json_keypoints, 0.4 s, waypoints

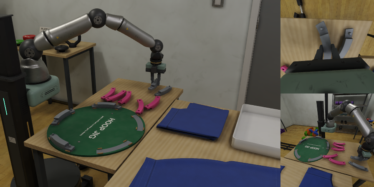R 437 -541 36, 0 0 -100, 12 -99 0, 25. Camera -1066 -1135 685, 83 38 -41, 42 -91 0
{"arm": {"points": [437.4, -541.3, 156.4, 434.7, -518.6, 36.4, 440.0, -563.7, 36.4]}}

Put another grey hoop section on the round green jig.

{"arm": {"points": [371.1, -554.9, 186.7, 369.2, -545.3, 66.7, 373.2, -564.9, 66.7]}}
